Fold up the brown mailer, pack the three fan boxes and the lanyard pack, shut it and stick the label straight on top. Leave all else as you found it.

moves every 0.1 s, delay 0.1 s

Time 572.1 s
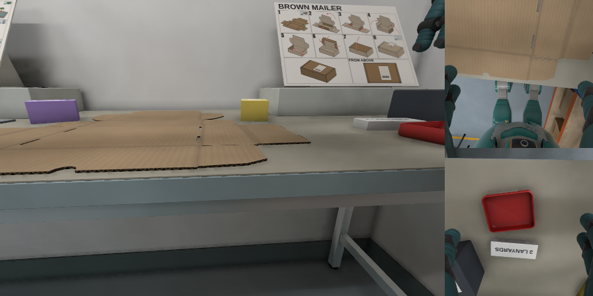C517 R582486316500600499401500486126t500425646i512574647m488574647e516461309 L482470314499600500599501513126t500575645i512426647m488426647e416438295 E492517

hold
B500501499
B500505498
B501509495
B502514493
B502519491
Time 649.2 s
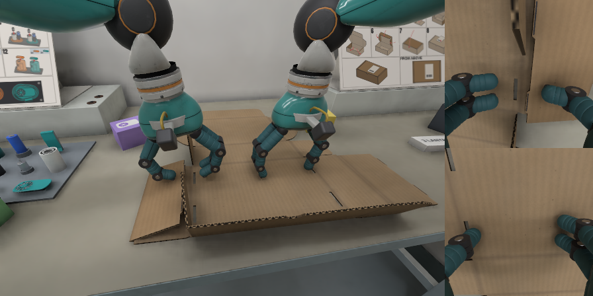C533 R532560323498600501401498485082t500449645i512549646m488548646e588471283 L485558314514599502402514489042t500532632i512472631m488472631e411480285 E500533

Rt500506500i500497501m500499501
Lt500498498
hold
L497499501t500494499i500505500m500505500
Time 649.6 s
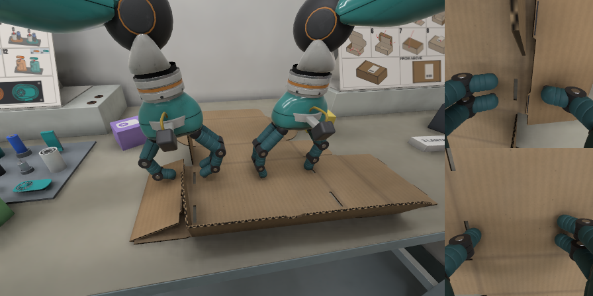C533 R532560323498600501401498485082t500449646i512549646m488548646e588471284 L485558314514599502402514489041t500530630i512472631m488472631e411480285 E500533

L485492503t500489500
Rm500499500 L473485506i500505500m500505500
L467486508t500498500i500505500m500505500
L467492507t500506500i500505500m500505500
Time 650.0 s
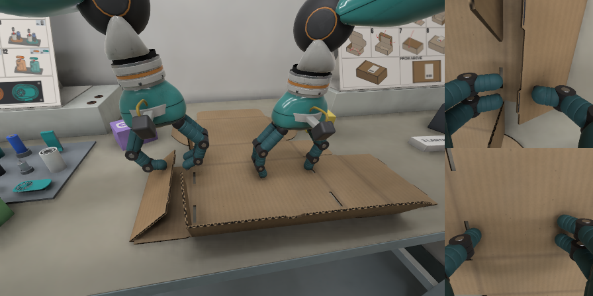C533 R532560323498600501401498485082t500449645i512549646m488548646e588471284 L477553315514599502402514489026t500520629i512477631m488477631e406477283 E500533

L471500503499500502500t500504499i500501499m500501499
Rt500505500i500498501 L477504498499500504500t500498499i500503499m500503499
Rm500500501 L480505495499500505500t500494499i500503499m500503499
Rt500504500 L482505495499500504500t500496501i500502501m500502501
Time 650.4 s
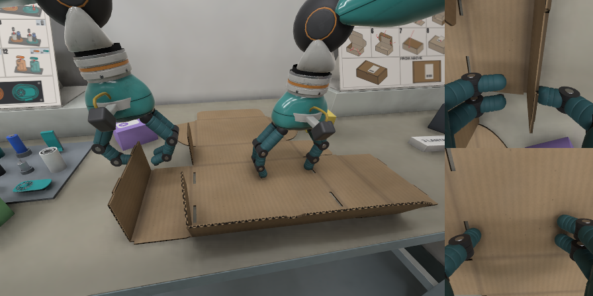C533 R532560323498600501401498485082t500449645i512549646m488548646e588471283 L466553316511599502401511489025t500523629i512481630m488480630e398475279 E500533

Ri500499501 L488503498499499503500t500495499i500504499m500504499
Lt500490495i500509496m500509496
Rm500501500 L500501501500500500500t500499499i500502499m500502499
Lt500502502i500497502m500497502
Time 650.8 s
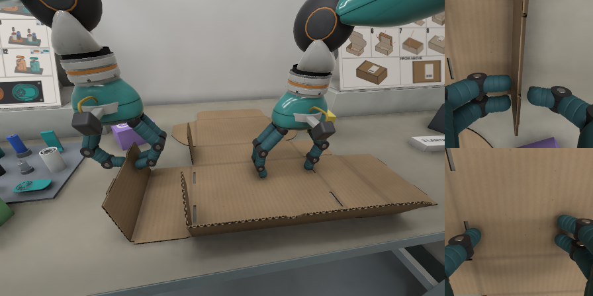C533 R532560323498600501401498485082t500449645i512549646m488548646e588471283 L461554315507600501401507489014t500517627i512485629m488485629e396475278 E500533

hold
Ri500498501m500500501 Lt500497502i500503502m500503502
hold
Lt500495500
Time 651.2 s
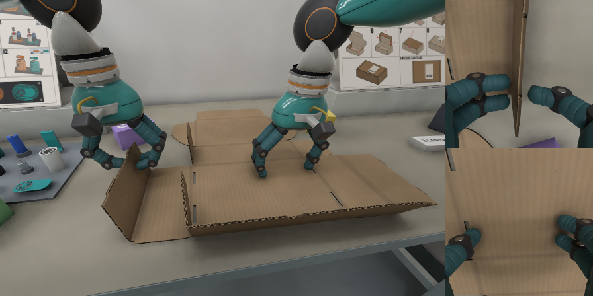C533 R532560323498600501401498485082t500449645i512549646m488548646e588471284 L462554315508600501401508489017t500518629i512484631m488484631e396475278 E500533

Lt500495500i500505499m500506499
Li500505499m500506499
Lt500497500i500505500m500505500
Lt500496500i500505500m500505500
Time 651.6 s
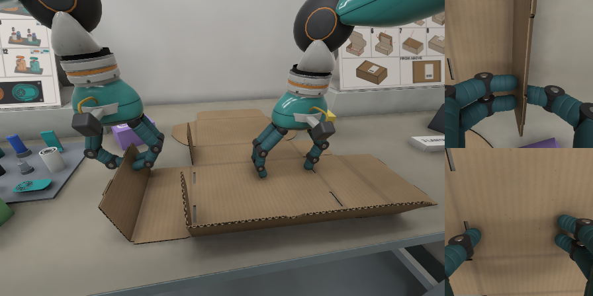C533 R532560323498600501401498485082t500449645i512549646m488548646e588471283 L462554315508600501401508489002t500511630i512491630m488492630e396475278 E500533

Lt500501500i500499500m500500499
Lt500494495i500504496m500505496
Lt500487490i500509493m500510493
Lt500484488i500513492m500513492
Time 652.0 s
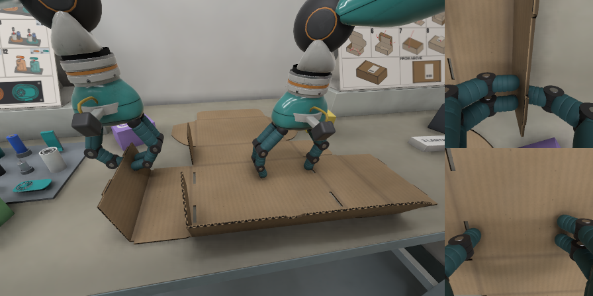C533 R532560323498600501401498485082t500449645i512549646m488548646e588471283 L462554315508600501401508489000t500510629i512493630m488493630e396475278 E500533

Lm500513492
Lt500485489i500514492m500514492
Rt500505500
Rm500499500
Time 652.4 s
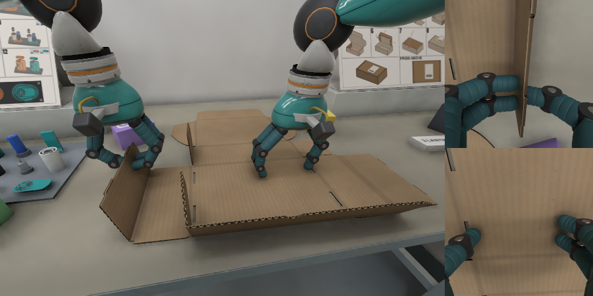C533 R531560323498600501401498485082t500449645i512549646m488548646e588471283 L462554315508600501401508489000t500509628i512493630m488493630e396475278 E500533

L499499500500500502500
L505489501499500505500
Rm500500501 L512480502499500508500
Rt500504501 L519478503499500511500e530484518
Rt500503501i500499501 L523481503498500511500e536485519
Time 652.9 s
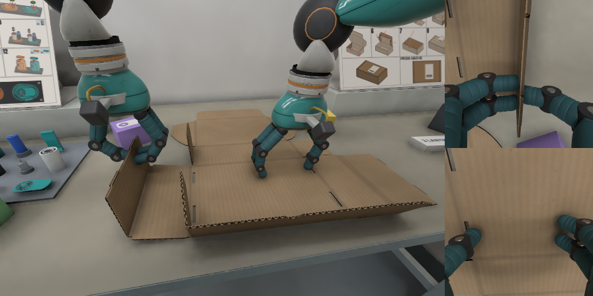C533 R532560323498600501401498485082t500450645i512549646m488548646e588471284 L465549315502600501401502489000t500508628i512493630m488493630e400472280 E500533

Rm500501501 L527483503498500510500
Rt500503500 L529487503499500509500
L531491503499500507500
Rt500504500i500499501 L533494503499500506500i500514490m500515489
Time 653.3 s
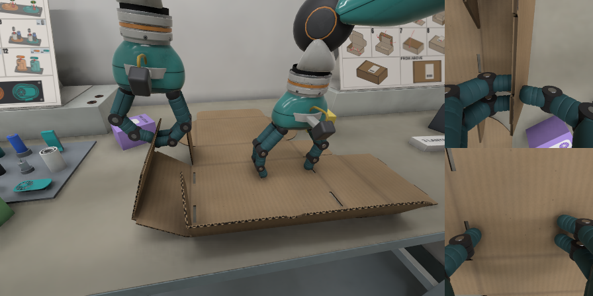C533 R532560323498600501401498485082t500449646i512549646m488548646e588471284 L474542316486599499402486489000t500509628i512493631m488493631e416467287 E500533

L533498503499500506500
L531502503499500505500
L520503501t500485491i500516488
hold
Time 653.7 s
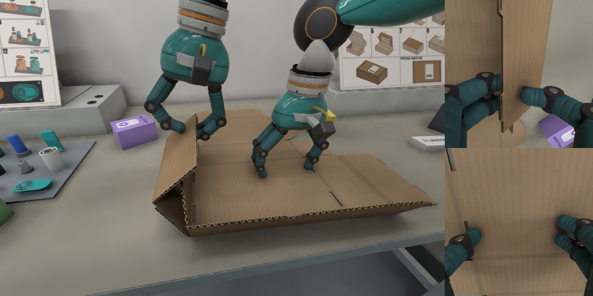C533 R532560323498600501401498485082t500450646i512549646m488548646e588471284 L484540318477597498403477489001t500510627i512491632m488491632e433467291 E500533

Rm500500501 Lt500486493m500518486
Rt500505500i500497500m500499500
Rt500508500i500495501m500497501 L500503499t500490496i500513491m500513491
Rt500519499i500487500m500488500 L490503498500500496500t500497499i500504498m500504498
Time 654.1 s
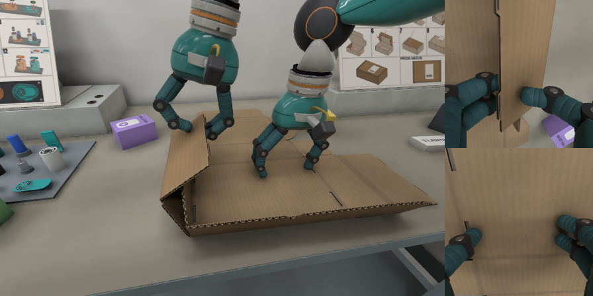C533 R532560323498600501401498485082t500450645i512549646m488548646e588471284 L487540318475597497404475489002t500510627i512491632m488491632e435467291 E500533

R501509497t500531496i500477499m500479499 L479504496501500493500t500501500i500499500m500499500
R501507497t500536494i500473498m500475498 L473504496501500492500t500502500i500498500m500498500e459498493
R500506497t500539492i500473497m500474497 L473504496501500492500t500503500i500496500m500496500
R499504498t500531489i500480496m500482497 L474506498501500492500t500505500i500494500m500494500
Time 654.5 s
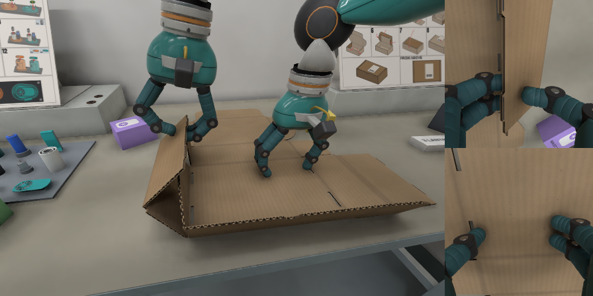C533 R532560323498600501401498485060t500459646i512537645m488537646e589471283 L480540317482598498402482489004t500511627i512490632m488490633e424467289 E500533

R498501499t500517491 L476507498500500493500t500515502i500486499m500486499
R498498499t500506493i500496497m500496498 L482497499500500495500t500523503i500482498m500482498
R500490500t500499498 L489486499500500497500t500522509i500478506m500478506
R501468500t500497500i500501499 L496478499500500498500t500514509i500484507
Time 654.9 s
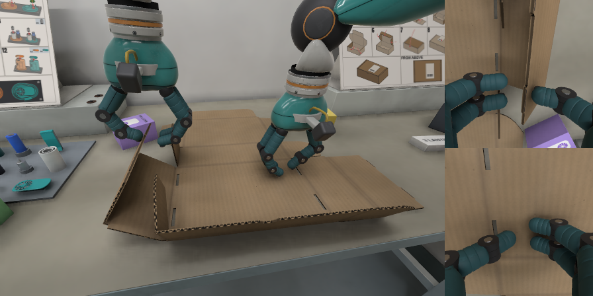C534 R532560322500600500401500484013t500488635i512518641m488519642e588470284 L470541315492600499401492489030t500525629i512478632m488478632e410467285 E500533

R501453499t500473504i500510491m500519497e507471496 L502478499t500505506
R501468499t500480498i500510490m500511489 L502487500
R500492499499500500500t500488493
Rt500500493i500505497m500504494
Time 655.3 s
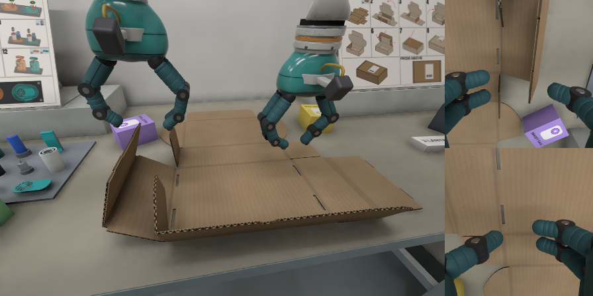C533 R532545323500600501401500484038t500470637i512523633m488528638e590462282 L470533316494600500401494489059t500538637i512462638m488462638e408463284 E500533

Rt500502496m500500498
Rt500504503i500496499m500494498 Lt500501500
Rt500506505i500490496m500487495
R502499495499500502500t500495504i500501500m500500499 L506499500
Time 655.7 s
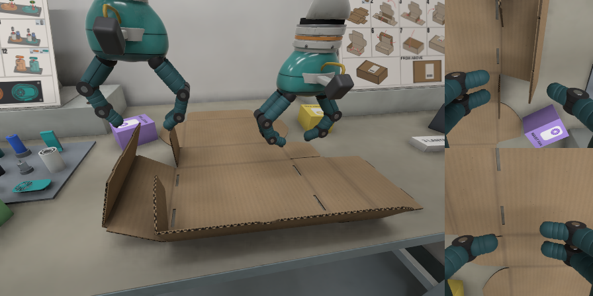C534 R532546322500600500401500485040t500471630i512527630m488528631e590462282 L470533315493600499401493489059t500538637i512462638m488462638e408463284 E500533

R510495477495502511500t500498497m500504501 L529496503500500498500
R519492458492503520500 L550497505500500497500
R525492450490504525500 L554513503500500496500
R524491448490504525500e559503451 L543534502501500496500
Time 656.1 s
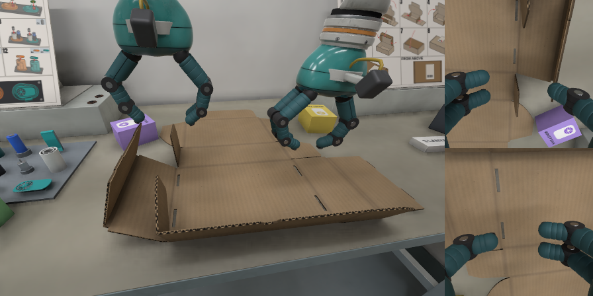C534 R535543313485599495402485487039t500471631i512527630m488527630e603462276 L481532317496600499401496489059t500539638i512462638m488462638e417464287 E500533

R522491449490504525500e552502448 L521553501501500497500
R520493451490503524500e544504448 L505560501
R518506457490503521500e532509456 L499556500
R514516468493502517500 L500541501
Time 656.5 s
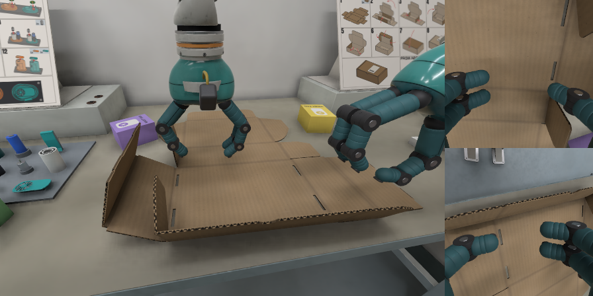C533 R544539291451586484414450497040t500471630i512528630m488528630e625463254 L493551317500600500401500489060t500539638i512462638m488462638e426476289 E500533

R508528482496501510500 L500527500
R503533493 L499518499
R500521499 L499510500
hold
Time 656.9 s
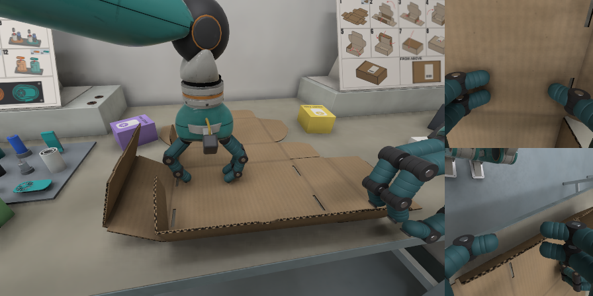C533 R547549282437575480423436502040t500471630i512528630m488528630e630470246 L493562317500600500401500489059t500539637i512463638m488462638e428483288 E500533

Li500499501m500499501
hold
R500500502 Lt500499502
Li500498502
R500500503
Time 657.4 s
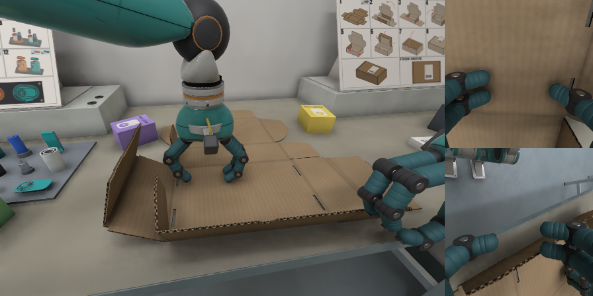C533 R547551282438575480423437502040t500471630i512528630m488528630e630471247 L493562318500600500401500489060t500540637i512463638m488463638e428483288 E500533

R500500504 Lt500499502m500498502
Lt500499502
hold
Rm500499501 Lt500499502i500497502
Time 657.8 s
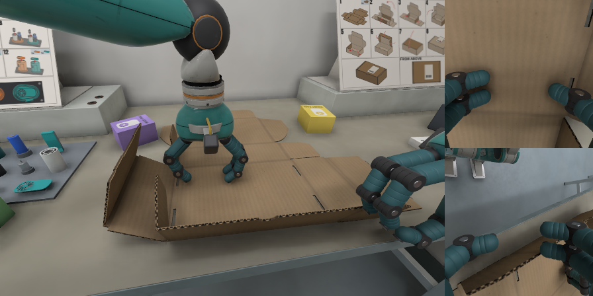C533 R547551282438575480423437502040t500471630i512528630m488528630e629472247 L493562318500600500401500489059t500539637i512463638m488463639e428483288 E500533

hold
R502498507500500499500
R507495519501500497500m500499500 L498508500
R506493528503499495500 Lm500497501
R499492531506499495500e491493515 L499508500
